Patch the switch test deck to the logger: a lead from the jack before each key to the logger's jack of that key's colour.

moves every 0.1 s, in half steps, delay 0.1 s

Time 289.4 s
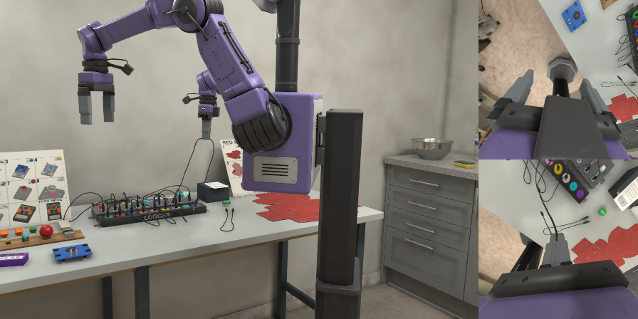C509 R469544646496600503515498599002e548512670 L404521533500600500526500596094e476455491

R480568440498500498500
R475584419496500496500
R471596396496500496500e432504499
R469604380496500496500e412508494
R468604368e399512489
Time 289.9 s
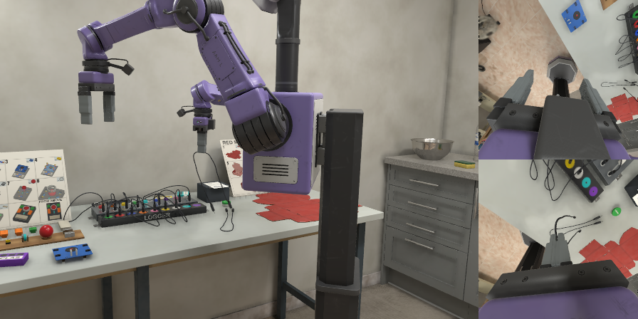C509 R465557634498600502515498599002e540512670 L404521533500600500526500596094e476455491

R469604362e386518479
R471602358498500500500
R473600356
R475600356
R475602358498500502500e377542432
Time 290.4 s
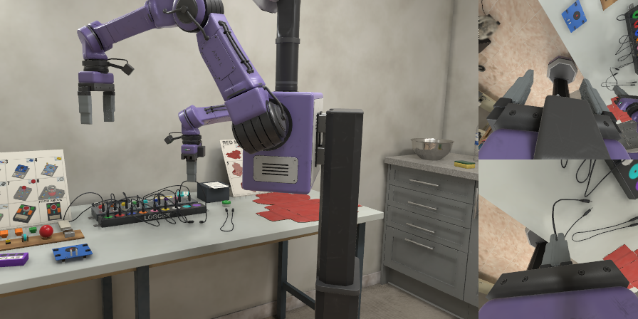C509 R458579606500600501515499599002e516515666 L404521533500600500526500596094e476455491

R477604361e384556421
R477608361
R479610365498500502500
R480616371e417572396
R482608385e436570402
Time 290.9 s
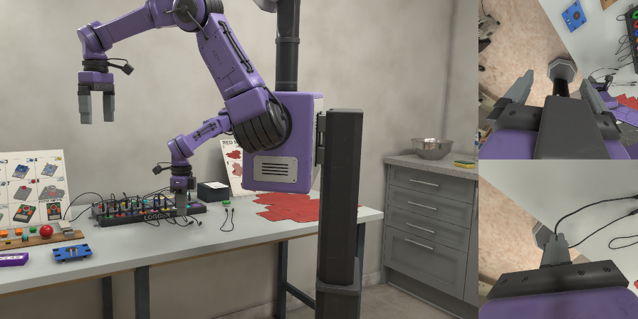C509 R454601577501600501515499599002e491525648 L404521533500600500527500596094e476455491

R486600404e455570413
R490580428e471554430
R494562449498500502517e484544448
R495538471
hold
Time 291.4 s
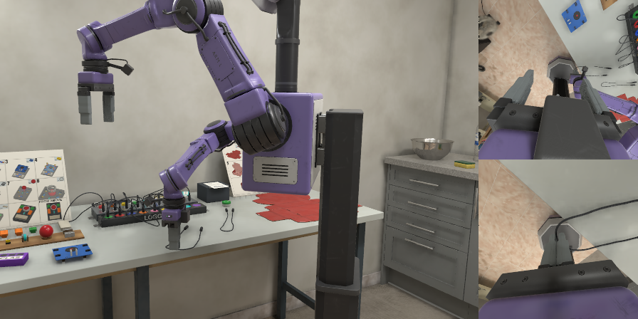C509 R451621558500600501515499599019e481538631 L404521533500600500526500596094e476455491

R498504498500500500500
R500500500
hold
hold
R499478506500504502500
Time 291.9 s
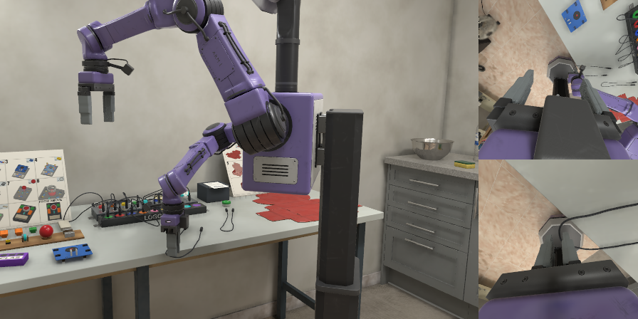C509 R450623556500600500515500599019e481540629 L404521533500600500526500596094e476455491

R498458514501510506500
R497442528504534515500e505460531
R497442544509558525500e506454533
R497448560513576532500e508452533
R498456576517582532500e507448529
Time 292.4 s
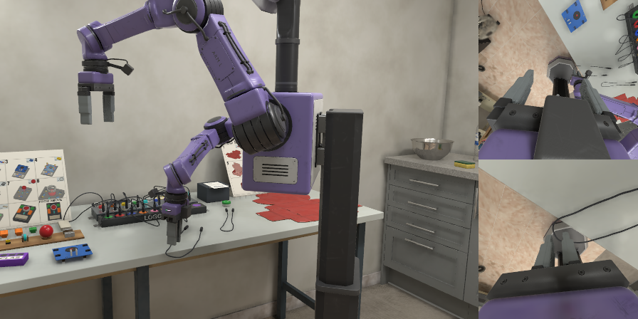C509 R450614561491600504536499593019e481534633 L404521533500600500526500596094e476455491

R496464588521584530500e504452519
R496472596525584529500e499452508
R493480600529584525500e496458502
R495488604532584522500e489464487
R495496602534586516500e483464476
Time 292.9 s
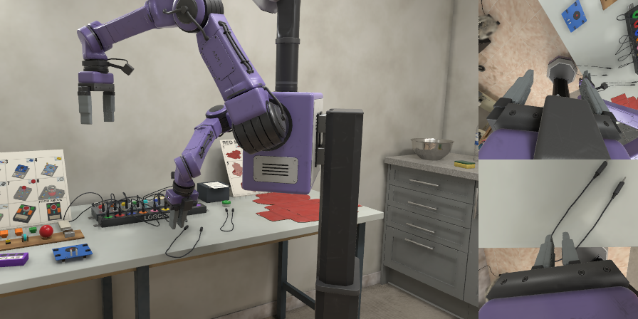C509 R449608580480593529582500557019e482524638 L404521533500600500526500596094e476455491

R495502600537586512500e478470465
R494508594539586508500e473478455
R495512584540584504500e470490444
R497516568536578500500e470502440
R498516552532568498500e474512443
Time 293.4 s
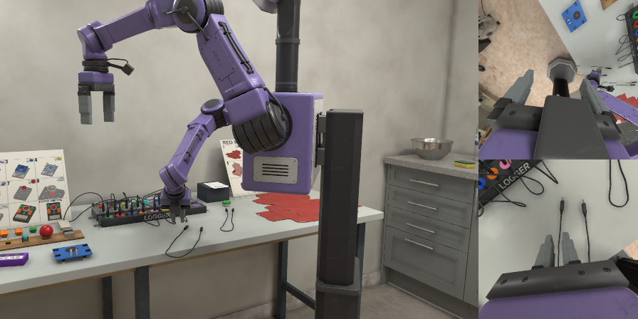C509 R448609600501580560600500498019e478519631 L404521533500600500526500596094e476455491

R498514534525552497500
R500510518517536496500
R499506508508520497500
hold
hold
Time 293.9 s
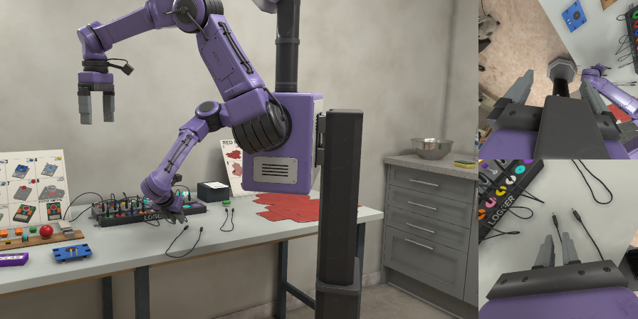C509 R448611606523571567594500467019e474521622 L404521533500600500526500596094e476455491

hold
R508510517512494497500
R512518536523488492500
R519526550533482490500
R516526552535482490500e495530473
R515532548527486495500
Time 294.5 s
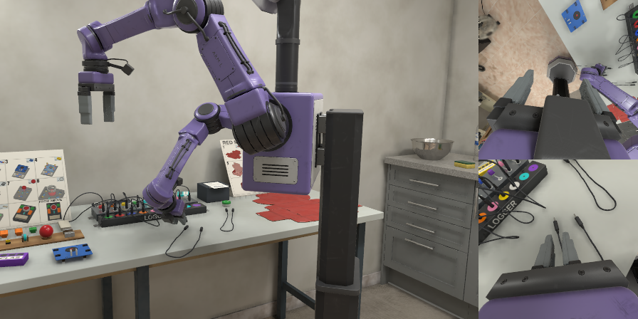C509 R450614610522563575596500472019e473523619 L404521533500600500526500596094e476455491

R511538543
R508538535
R507532525500500500500
R504520515
hold
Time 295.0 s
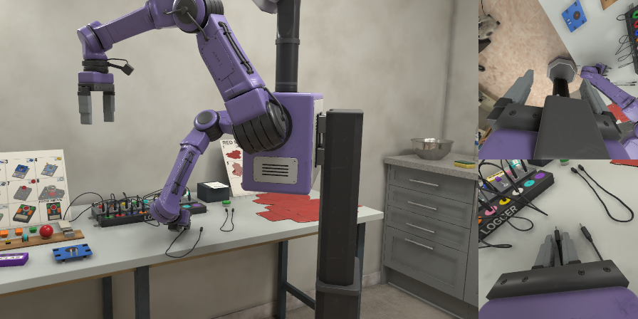C509 R452621619519553583597500477019e474529618 L404521533500600500526500596094e476455491

hold
hold
R500500500500500500481
hold
hold
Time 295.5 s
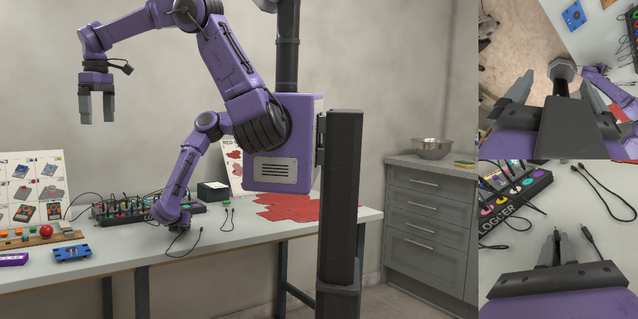C509 R452622620519553583597500477006e474530619 L404521533500600500526500596094e476455491

hold
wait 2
R500476500496500500500
R500448504492500501500e506454535
R496412516475500505500e523416581
R497390530461502508500e553402622
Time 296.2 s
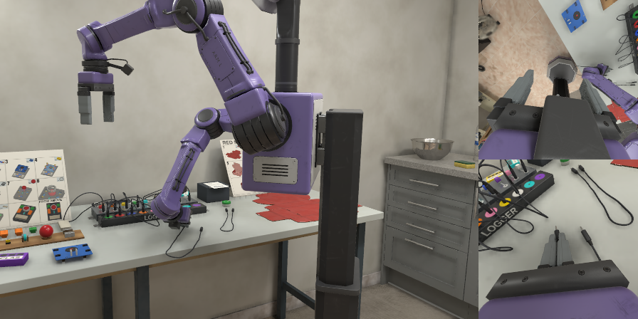C509 R452617620519555581597500478006e474527621 L404521533500600500526500596094e476455491

R497380546448502512500e588400652
R497382560442504512500e621418660
R494394576438502513500
R492406590438502513500
R491420602436502513500
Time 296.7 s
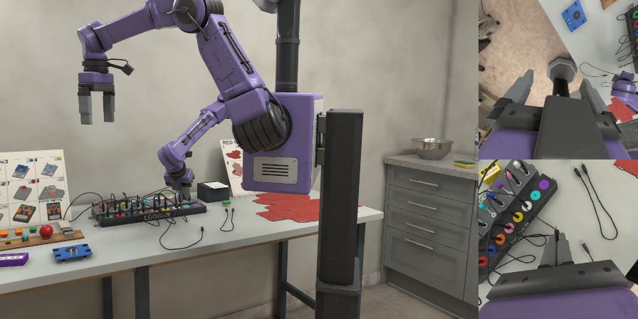C509 R451594631514583554597499476006e492509650 L404521533500600500527500596094e476455491

R490432610436502513500
R491448616436502515500
R491464622436504515500
R491484622434504515500
R491502620432504515500
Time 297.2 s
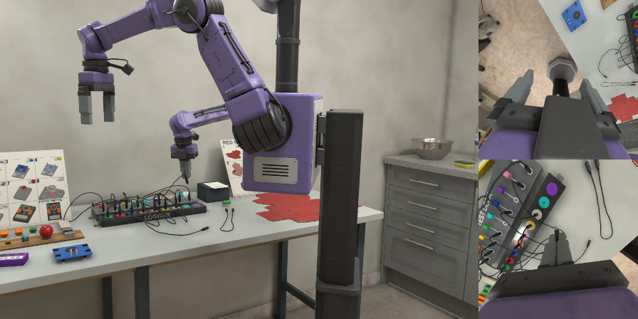C509 R449582654505599510597497475006e524510668 L404521533500600500526500596094e476455491

R492526612432502517500
R495550604432502517500e492542501 Le500498500
R495580586436504517500e460552494
R497604568444504514500e439564483
R499610544458504512500
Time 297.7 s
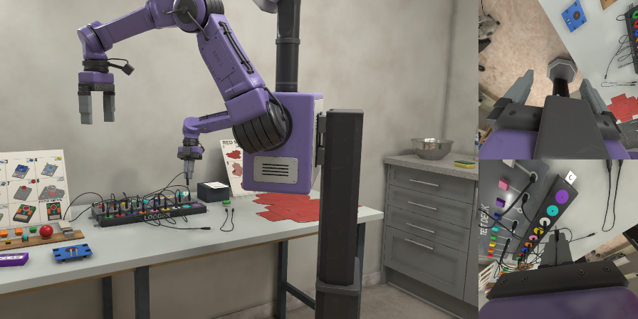C509 R448591676494592461596495474006e528518669 L404521533500600500526500596094e476455491

R500600522473504507500
R500568496485502504500
R498536478
R498510468
R498502466
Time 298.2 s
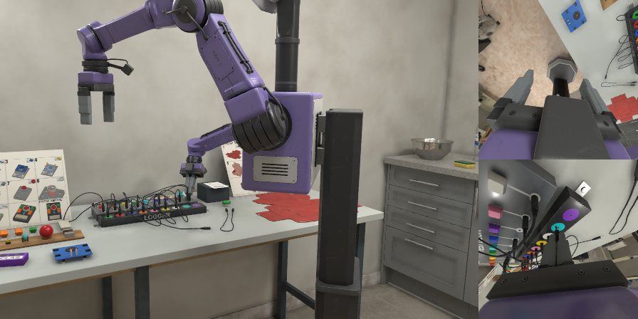C509 R448606679489584446596495473006e519528666 L404521533500600500527500596094e476455491

R499504474
R500510486
R501516494
R500520498
R500516500
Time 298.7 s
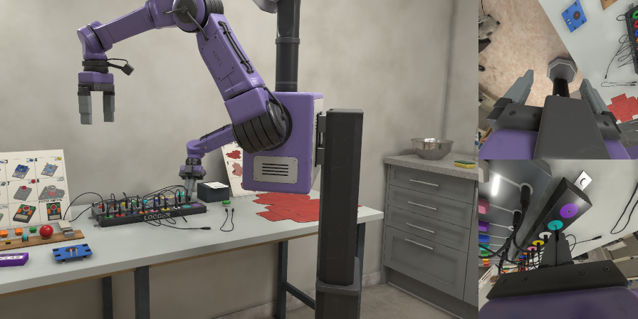C509 R447608675489584446596495473006e520528666 L404521533500600500526500596094e476455491

R500510500
hold
hold
hold
R500514500
R500528500
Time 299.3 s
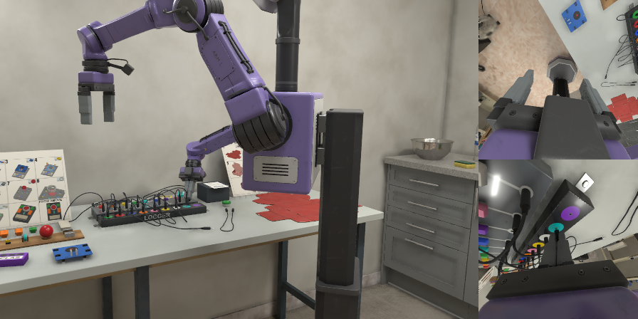C509 R447610675489584446596495473006e519529666 L404521533500600500526500596094e476455491

R500534500
R502536500
R502530500
R502528500
R504512500
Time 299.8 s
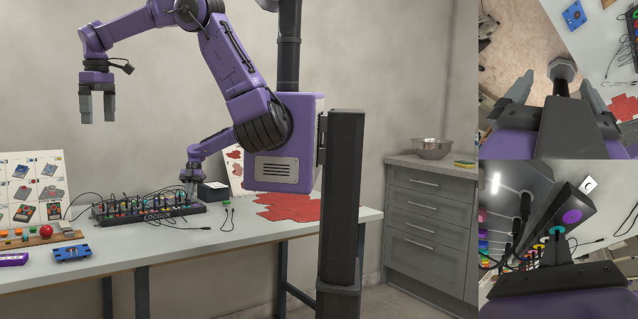C509 R447612675487583445596497473005e517531665 L405521532500600500527500596094e476455491

R504498500
R504496500
hold
hold
hold
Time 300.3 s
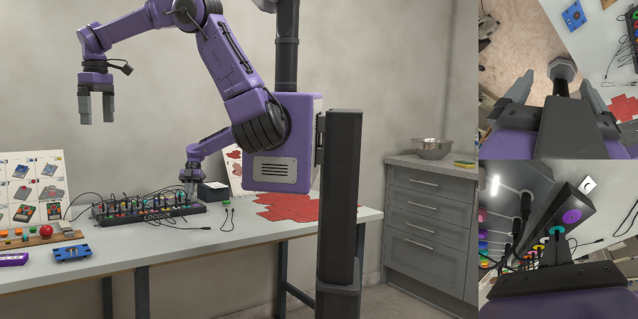C509 R447612675489584446596495473006e519529666 L404521533500600500526500596094e476455491

R502496498500500500513
hold
hold
R500498500
R500486502
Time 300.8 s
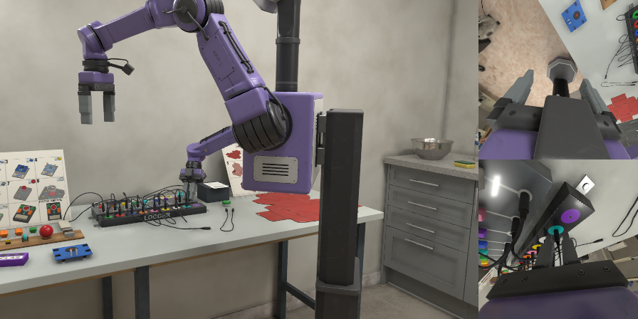C509 R448611675489584446596495473019e519529666 L404521533500600500527500596094e476455491

R502466504500502500500
R506448503504518498500
R508446497510544497500
R510450483517568492500e610460526
R509454469521580488500e617468519
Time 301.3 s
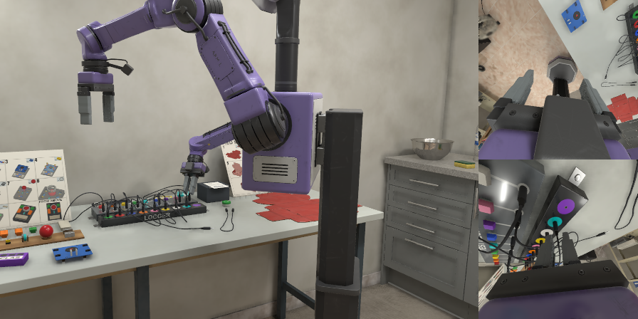C509 R448604675483586452591495459019e525524668 L404521533500600500527500596094e476455491

R509458453526582483500
R507460436526580479500
R507468420528578469500
R508476408528574463500
R509486396527570453500
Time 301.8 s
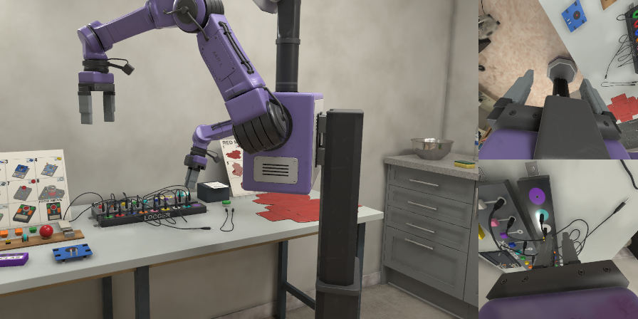C509 R450595663477596482553496415019e543519671 L404521533500600500526500596094e476455491

R512496387526564445500
R511508379521556436500
R514522375518546430500e328472451
R512538377514536425500e317488428
R513552383511526419500e317510404
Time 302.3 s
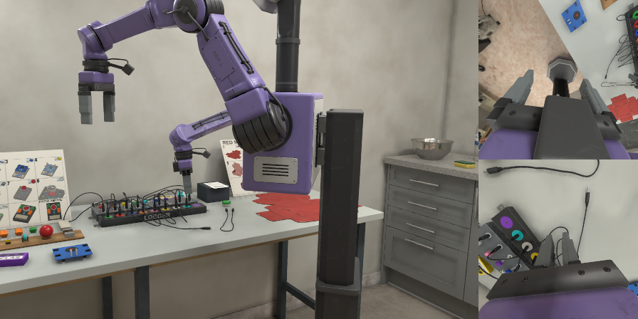C509 R452596639516599501513499401019e521513667 L404521533500600500526500596094e476455491

R511562399507518420500e331534387
R509566418504512424500e356560378
R504560442503506440500e391572390
R502546462501502456500
R502530480501500474500
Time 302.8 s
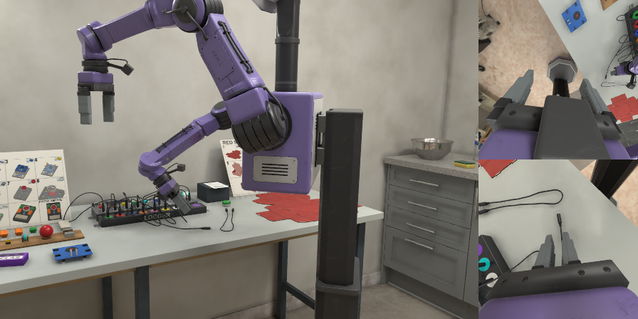C509 R454609621565576501502500400019e487520645 L404521533500600500527500596094e476455491

hold
hold
hold
hold
hold
R516508502499500488500
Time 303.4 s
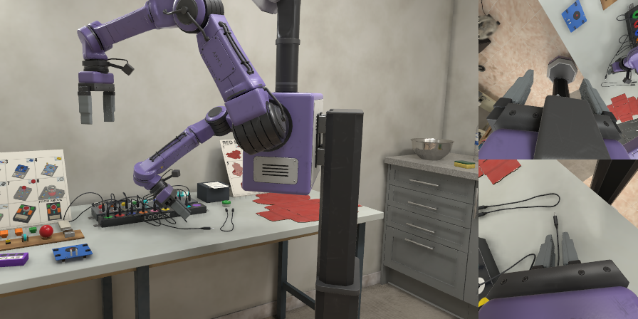C509 R455612620571571501502500400019e482526638 L404521533500600500526500596094e476455491

R534516506501498476500
R547524507500496464500
R550526505500496464500
R548534505501498474500
R544540503
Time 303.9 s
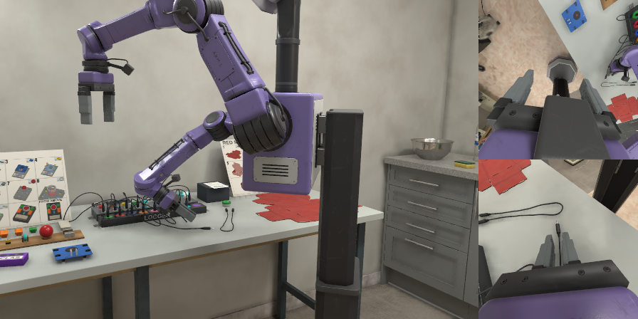C509 R461615621581558502503499400019e480531633 L404521533500600500526500596094e476455491

R536540502
R528532501
hold
R506508501500500500500
hold
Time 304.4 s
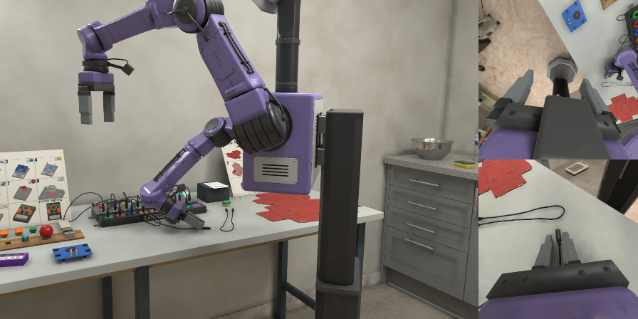C509 R468622621585553503504500400019e481536633 L404521533500600500526500596094e476455491

hold
hold
R500500500500500500481
hold
hold
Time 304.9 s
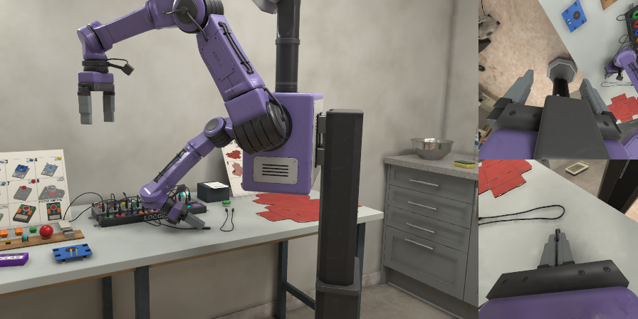C509 R468622621585553503504500400005e482536633 L404521533500600500526500596094e476455491

hold
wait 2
R498476502500500504500e508480521
R493448505499500510500e514452540
R478412518499498526500e531416570
R462392532499498542500
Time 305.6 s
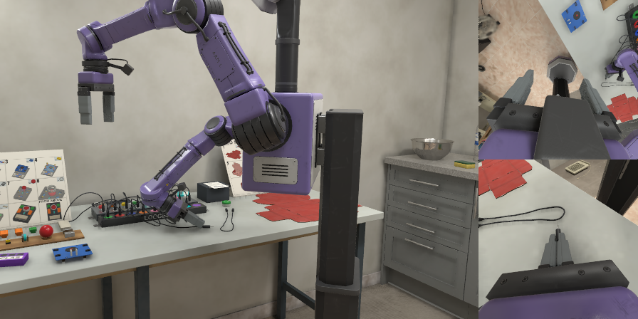C509 R468619621584555503504500400005e482533636 L404521533500600500526500596094e476455491

R440386550498496554500
R423392562496496558500
R407406574496494558500e562438557
R396420585495492560500e553460546
R387434592497490560500e546480537
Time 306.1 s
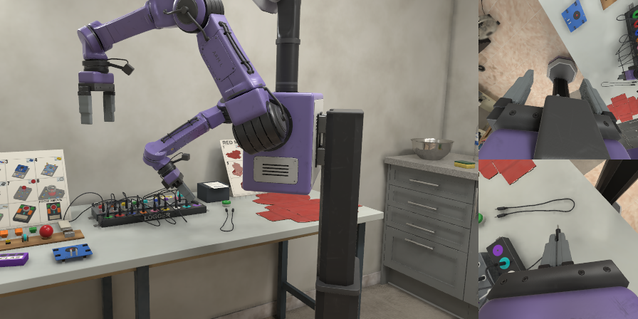C509 R455597631559581504506500400005e494513651 L404521533500600500526500596094e476455491

R383446598495490560500e537490528
R380458602495488560500e532506524
R380470604493486562500e526518521
R382486604493482564500
R384500604491478567500
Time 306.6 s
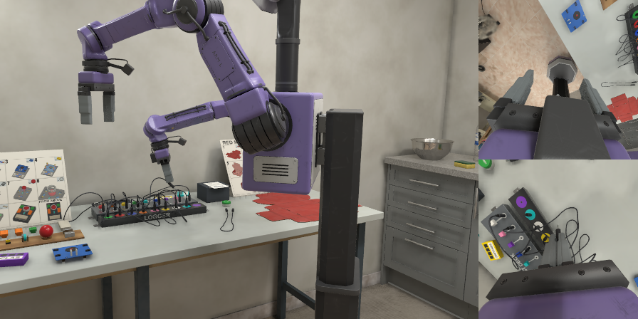C509 R431586651520598503514500401005e501512657 L404521533500600500526500596094e476455491

R395520599488474569500
R408538590484470571500
R429564577480466568500
R451586563481464566500
R473596545482466554500
